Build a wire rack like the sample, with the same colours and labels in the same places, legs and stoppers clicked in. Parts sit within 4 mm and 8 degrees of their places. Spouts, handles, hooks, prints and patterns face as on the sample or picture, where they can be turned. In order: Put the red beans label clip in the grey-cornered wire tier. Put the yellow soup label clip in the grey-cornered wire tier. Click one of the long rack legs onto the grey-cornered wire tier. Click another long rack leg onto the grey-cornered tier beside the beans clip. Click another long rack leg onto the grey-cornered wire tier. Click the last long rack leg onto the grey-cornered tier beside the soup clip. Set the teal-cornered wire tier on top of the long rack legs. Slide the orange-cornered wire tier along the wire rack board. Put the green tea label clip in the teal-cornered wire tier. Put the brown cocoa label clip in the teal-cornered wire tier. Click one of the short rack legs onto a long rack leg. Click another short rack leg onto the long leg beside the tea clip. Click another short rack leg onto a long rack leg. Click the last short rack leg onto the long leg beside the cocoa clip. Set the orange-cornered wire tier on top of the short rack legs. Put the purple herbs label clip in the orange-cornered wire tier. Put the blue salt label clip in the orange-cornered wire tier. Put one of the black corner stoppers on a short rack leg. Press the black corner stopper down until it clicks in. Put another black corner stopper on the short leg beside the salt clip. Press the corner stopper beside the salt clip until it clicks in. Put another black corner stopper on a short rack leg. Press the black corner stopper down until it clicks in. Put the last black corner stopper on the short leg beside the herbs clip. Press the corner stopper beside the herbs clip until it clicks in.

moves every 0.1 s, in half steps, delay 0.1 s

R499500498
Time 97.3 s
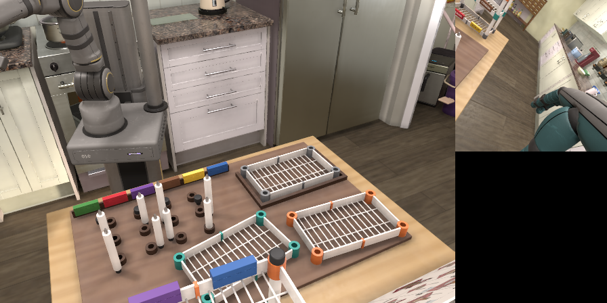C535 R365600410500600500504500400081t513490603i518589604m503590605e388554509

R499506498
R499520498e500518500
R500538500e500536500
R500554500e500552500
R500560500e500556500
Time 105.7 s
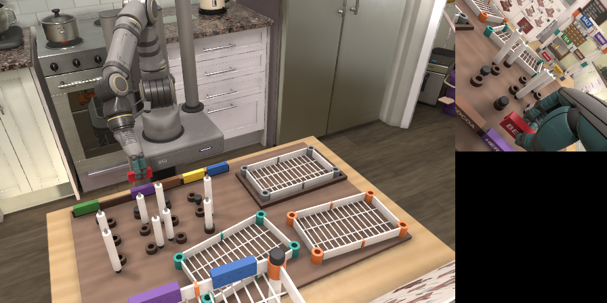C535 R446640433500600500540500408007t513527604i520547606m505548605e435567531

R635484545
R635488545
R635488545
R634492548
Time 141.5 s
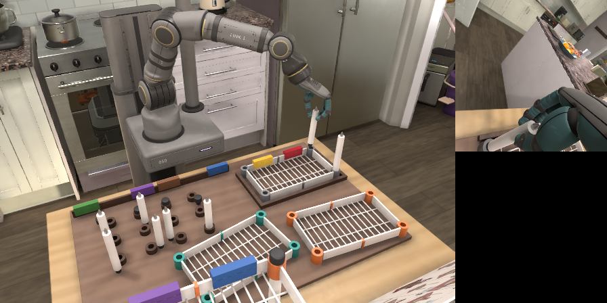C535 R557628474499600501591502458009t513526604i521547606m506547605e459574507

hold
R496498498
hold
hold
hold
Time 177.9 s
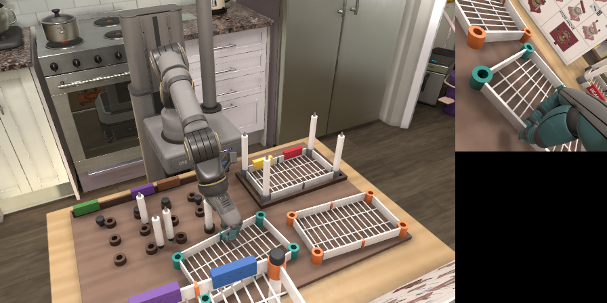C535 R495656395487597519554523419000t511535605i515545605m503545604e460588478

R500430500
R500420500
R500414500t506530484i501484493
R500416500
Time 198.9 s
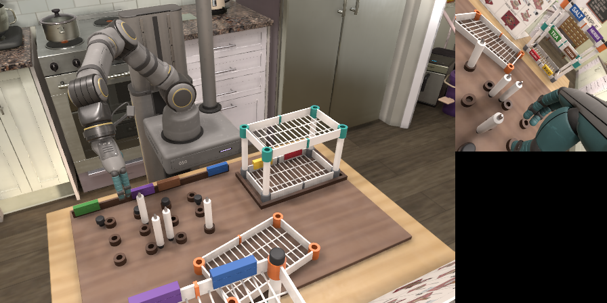C535 R432632407498600505541505409032t513517605i520562605m505562605e418581507

R377554552
R388562547496500498500
R416564536
R444558524
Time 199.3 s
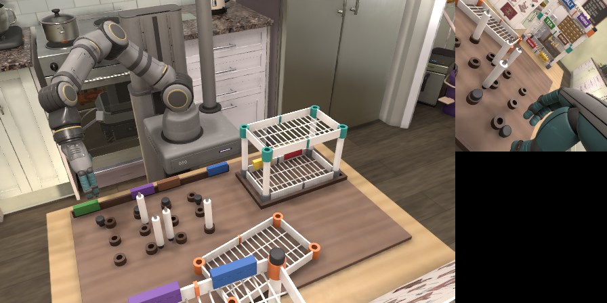C535 R412641415500600501541501409032t513517605i520562605m505562605e409586515

R474540512
R490522504
hold
hold
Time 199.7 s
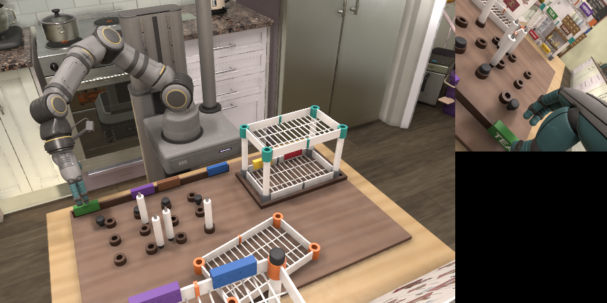C535 R407647418500600501541501409032t513517605i520562605m505562605e407588516

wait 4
R501498497
hold
hold
hold
R503518501498500501500t500503500i500497500m500497500
R504534502t500506500i500495500m500495500
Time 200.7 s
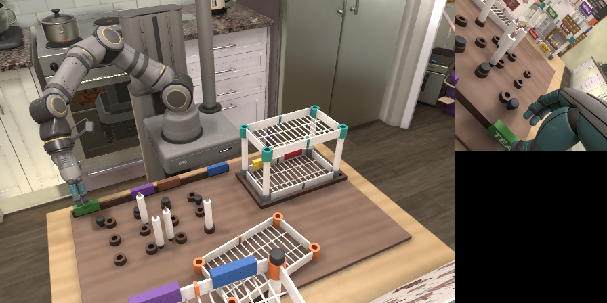C535 R407647417500600501541501409032t513517605i520562605m505562605e407588516

R503550505497500499500i500495500m500495500
R502550503t500505500i500495500m500495500
R501538502t500505500i500495500m500495500
Ri500495500m500495500
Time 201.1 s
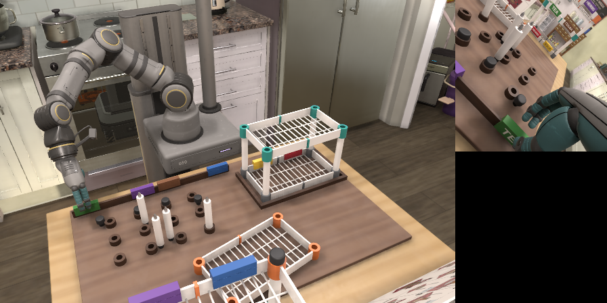C535 R407653418500600500541500409021t513523605i520556605m505556605e406590516

R501508497t500505500i500495500m500495500
Rt500505500i500494500m500495500
Rt499500500i500494500m500495500
R502502499i500494500m500495500
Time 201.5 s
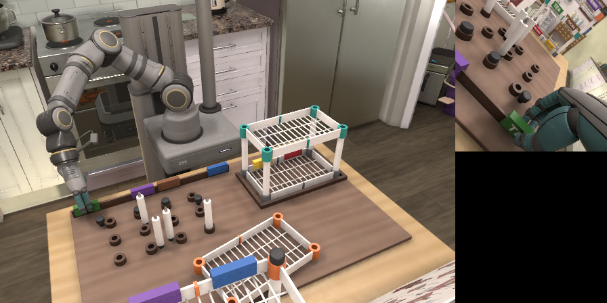C535 R407656418500600500541499409010t513527605i520549606m505550605e405590516

Rt500504499i500498499m500499499
Rt501511497i500498498m500499498
Rt501516496i499496498m500497498
Rt501515495i499494498m500495498
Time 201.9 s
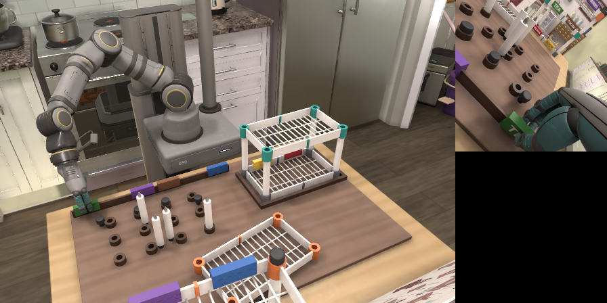C535 R407656418500600500541499409008t513528605i520548605m505549605e405590516

hold
R501498497
R501480497t501513496
R503456498
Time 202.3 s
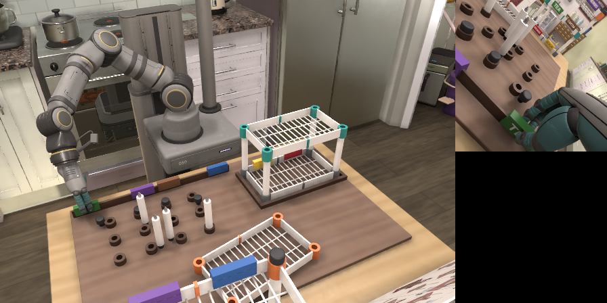C535 R407656418500600500541500409007t513529604i520548606m506549605e405590516

R515430502e519476514
R532414510e528466522
R563414522e543454534
R594422533e556444543
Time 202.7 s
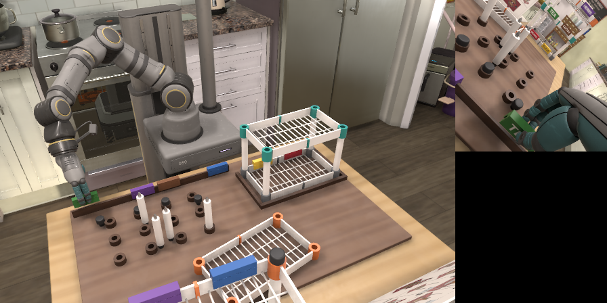C535 R410645419500600499541499409007t513529605i521548606m506549605e409586519

R620434540e566442548
R630446545e570446551
R636454547e568454552
R636458547e563464550
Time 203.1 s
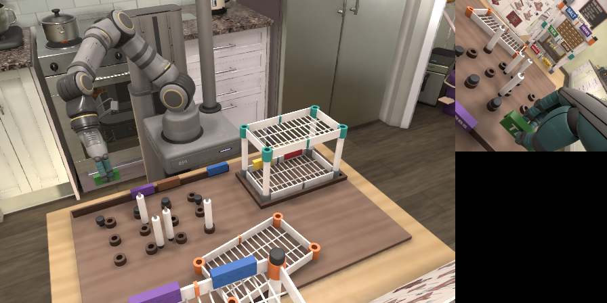C535 R425635425500600499541499409007t513529605i521548606m506549605e417578525

R639460547
R637460548e534486542
R637458548e510500534
R636456547e490508521
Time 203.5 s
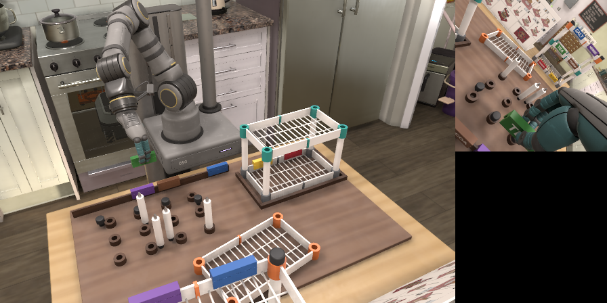C535 R450628434500600499541500409007t513529605i521548606m506549605e427573534

R636456547502498499500e480512506
R636454547e479510490
R636454547e482506476
R636454547t502513496i498493497m499494497e488502463
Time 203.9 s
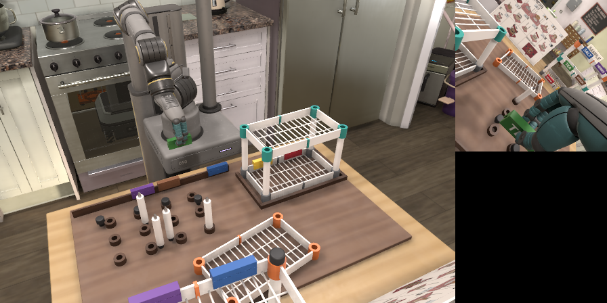C535 R472621442500600500542500409007t513529605i521548606m506549605e424575534

R636456547e498496449
R636458547502500499500e510492441
R636460547e523486436
R637464548e538484433
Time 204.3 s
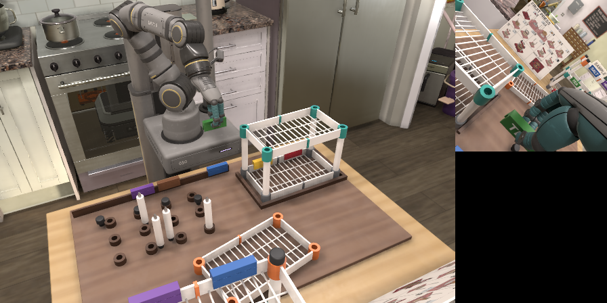C535 R494614450500600500542500409007t513528605i520548605m505548605e425574526

R637468548e552480436
R640474549e568480443
R640482549e582480453
R641494551e594480465
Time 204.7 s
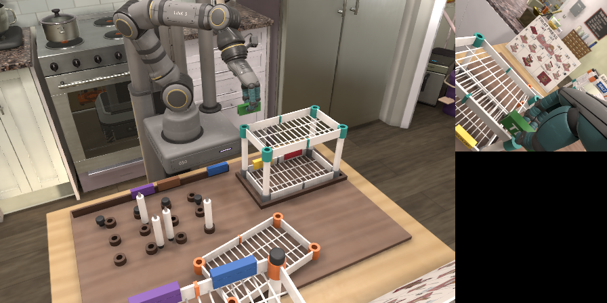C535 R516609458500600501542501409007t513528605i520548605m505548605e436570516

R634510550e600482486
R622524546e600484505
R591538535e579490516
R559542522
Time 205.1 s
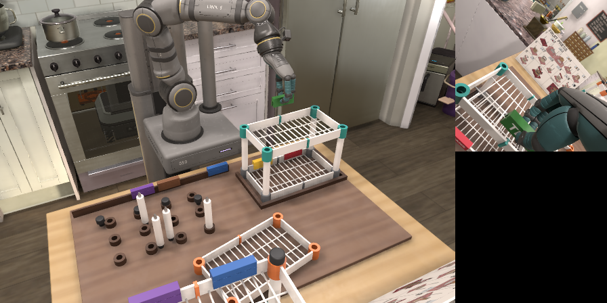C535 R535610465499600501541501409007t513528605i520548605m505548605e448568515

R527534509
hold
hold
hold
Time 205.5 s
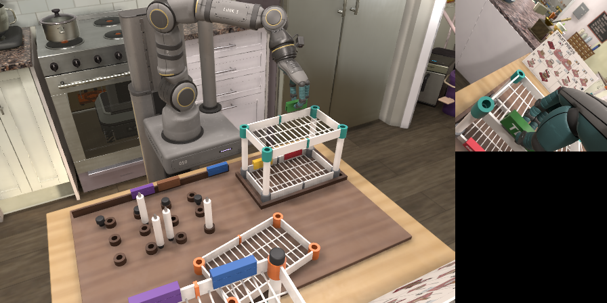C535 R542615469500600501542501409007t513528605i520548605m505548605e455567517

R499500498
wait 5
R497502499497500499500
R497504502492500495500
R498508504490500495500
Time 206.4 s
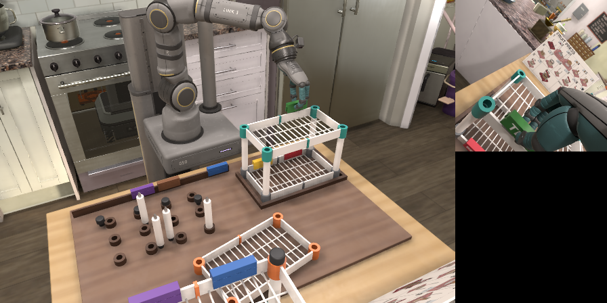C535 R542616469500600499542499409007t513528605i520548605m505548605e454567517

R497510502
R498512501
R500514500
R499516498
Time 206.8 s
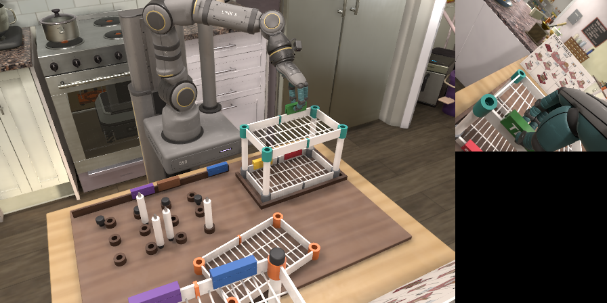C535 R542617469502600496542495409007t513528605i520548605m505548605e452567516

R499516498
R499514498
R499516498
R499516498
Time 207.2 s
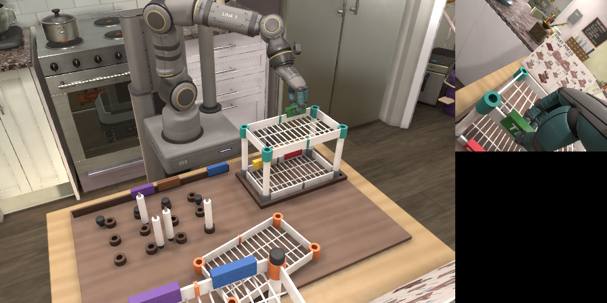C535 R542620469502600496542495409007t513528605i520548605m505548605e452567516

R499516498
R499514498
hold
R499498498
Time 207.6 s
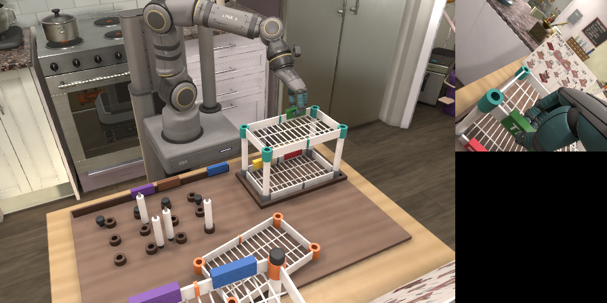C535 R542621469503600496542495409007t513529605i520548605m505548605e453567516

hold
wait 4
Rt501507498i499496499m500497499
Rt500501500i500499500m500499500
R499498498t500499500i500501500m500501500
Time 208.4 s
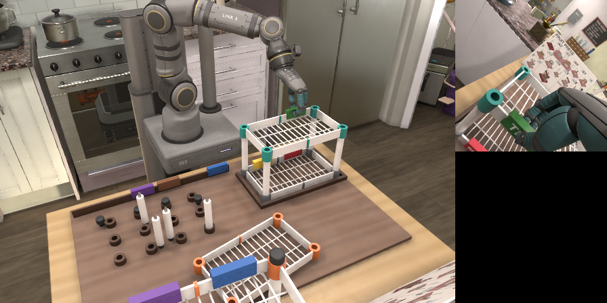C535 R542621469502600496542495409009t513528605i520549606m505549605e452567516

R501494497t500498500i500501500m500502500
R499480498t500498500i500502500m500502500
R496462498t500498500i500503500m500503500
R481444493t500493500i500508500m500508500
R460436485t500491500i500510500m500510500
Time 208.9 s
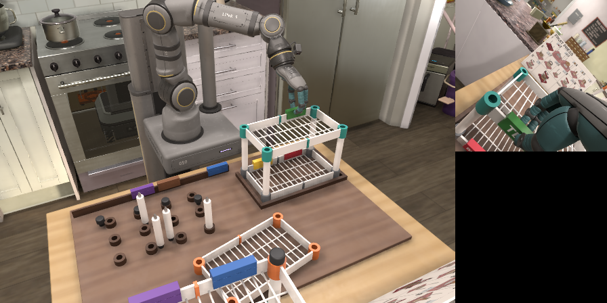C535 R542617469502600496542495409014t513525605i520552606m505552605e451568515

R425444474
R394460463e400528462
R371484456501500502500e384538467
R362504454503502501500
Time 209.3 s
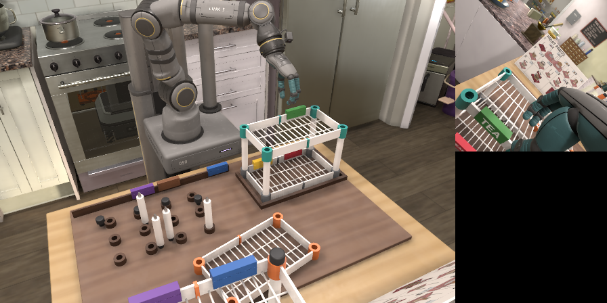C535 R530609465503600496542495409031t513517605i520561606m505561605e437571509

R361520456
R363532456504502502500
R365542455
R368550456
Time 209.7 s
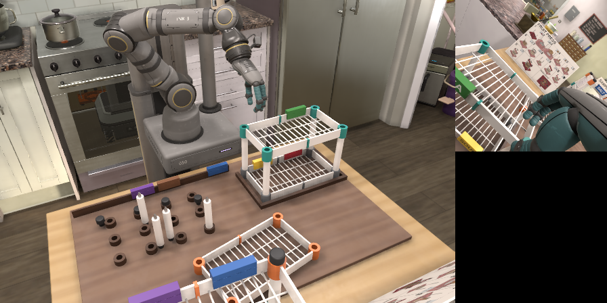C535 R511611459503600497541496409032t513517605i520561606m505561605e423578507

R369556457502500503500
R372560458
R374564459504500502500
R377568459504502502500
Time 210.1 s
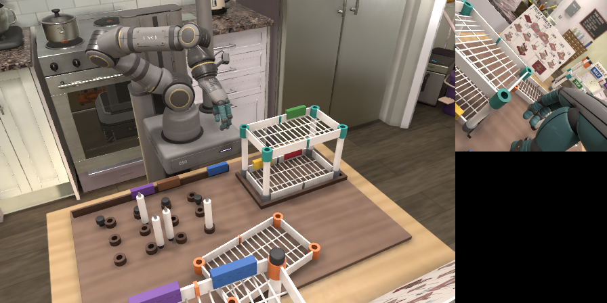C535 R487621450501600498541498409032t513517605i520561606m505561605e404593511

R380574460
R383578461
R389584463
R401586468501500502500
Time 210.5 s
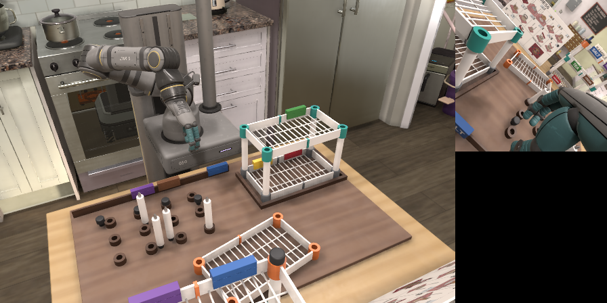C535 R470631445501600500541499409032t513517605i520561606m505561605e397602516

R428580477
R454568484
R479544492
hold
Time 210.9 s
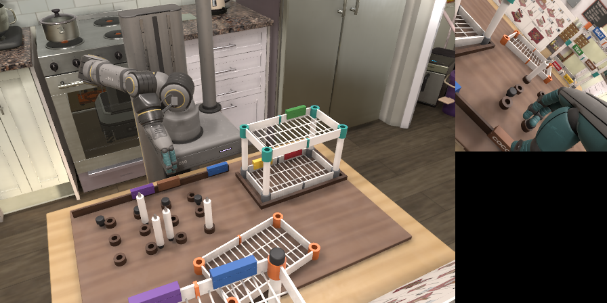C535 R456644440501600500541500409032t513517605i520561606m505561605e393611522

hold
hold
hold
R502516496t500508500i500494500m500495500
R502532496
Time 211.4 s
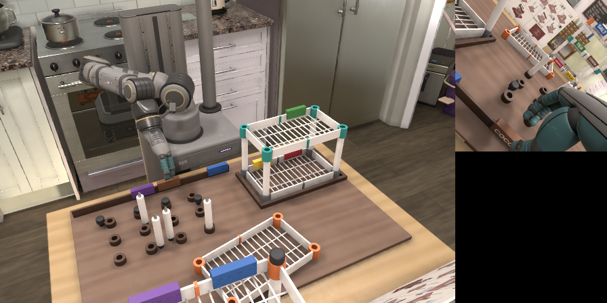C535 R455647440500600500541500409032t513517605i520561606m505561605e393611523

R502546496i500494500m500495500
R502548499t500506500i500493500m500495500
R502536499t500506500i500494500m500495500
R502522499t500506500i500493500m500495500
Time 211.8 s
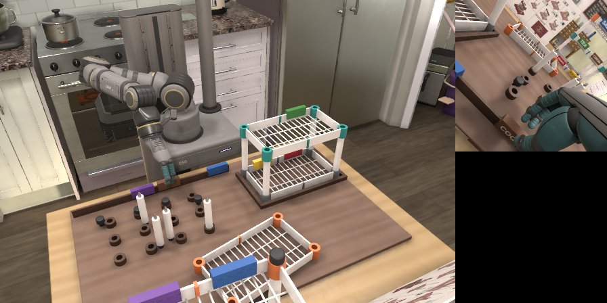C535 R455653440500600500541500409017t513525605i520554606m505556605e393612523

R502508499498500501500t500506500i500493500m500495500
R502504499t500501499m500495500
Ri500499499m500495500
Rt500506498i499495498m500499499
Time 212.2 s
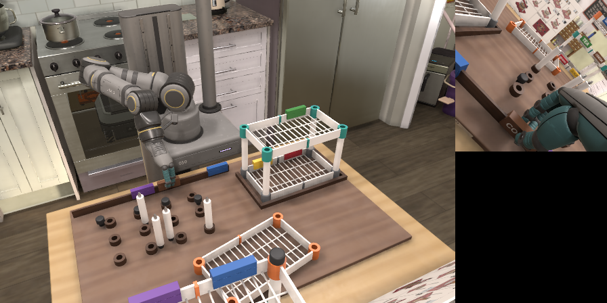C535 R456656440500600499541499409009t513527605i521548607m505549606e392612523

Rt501512497i499494498m500499498
Rt501516496i498492498m500497498
R499502498t501518495i498491497m500495498
Rt501517495i498490497
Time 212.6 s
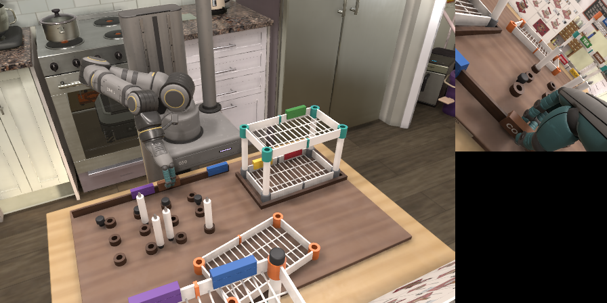C535 R455656440500600499541499409007t513529605i521548606m506549605e392612523

R501492497
R501472497
R507444500e504490495
R520414506e509480487
R544400513e514466477
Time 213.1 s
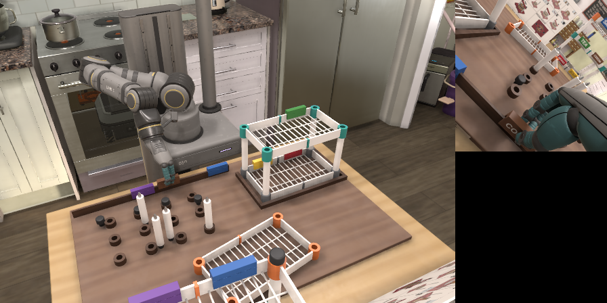C535 R456652440500600499540500409007t513529605i522548607m506549605e393611523

R570394522t503516495m499493497e522450467
R594398528
R609404533
R615408536502498499500
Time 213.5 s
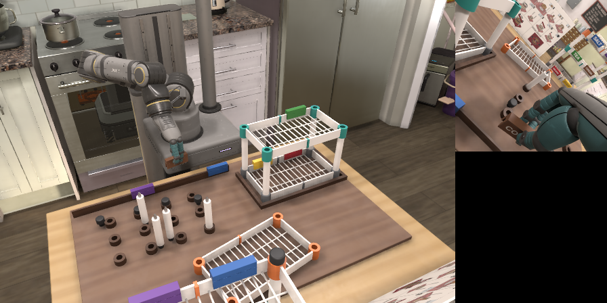C535 R467634444499600499540500409007t512529605i521547607m506550606e398602517

R618412537
R620416536t504516495
R624420535
R628428535
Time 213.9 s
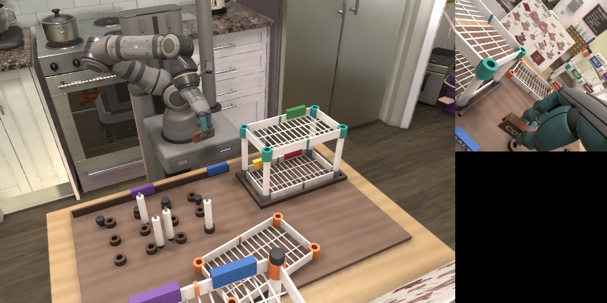C535 R483621449499600500541500409007t512529605i521547607m506550606e405593511

R633436534
R632456533
R629482528
R608512521t505516494i497490496
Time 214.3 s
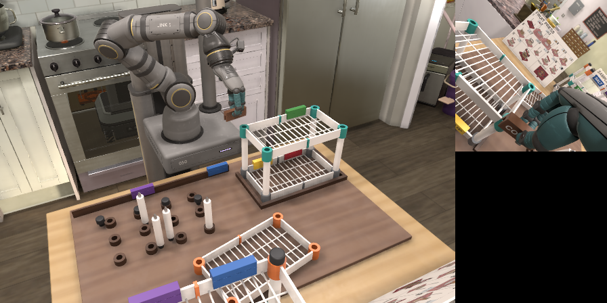C535 R506610456499600500541500409007t512529605i522547607m506550606e424578506

R577534513
R542538507
R518528503
hold
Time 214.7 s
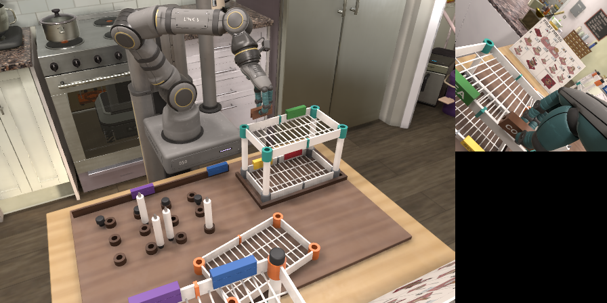C535 R519615458499600500541500409007t513529605i521547606m506549605e432574506

hold
hold
hold
R499500498499504498500
R499500498497512499500
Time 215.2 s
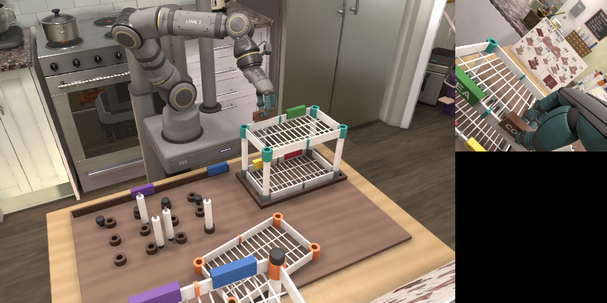C535 R519616459500600500541500409007t513529605i521547606m506549605e432574506

R499504498496516498500
R499508498
R499512498
R499514498
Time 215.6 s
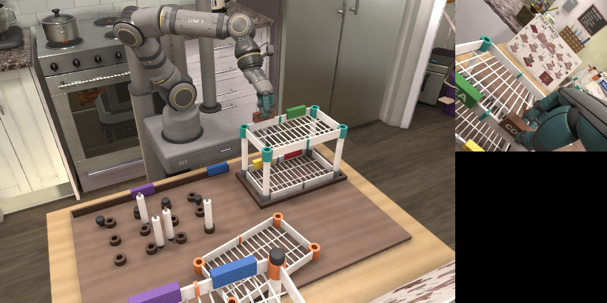C535 R519617458501600498535498406007t513529605i521547606m506549605e433573507

R499516498
R499516498
R499516498
R499516498
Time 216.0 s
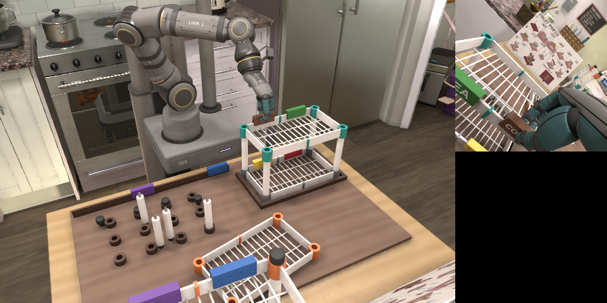C535 R519619458501600498535498406007t513529605i521547606m506549605e433573507

R499516498
R499516498
R499514498
hold
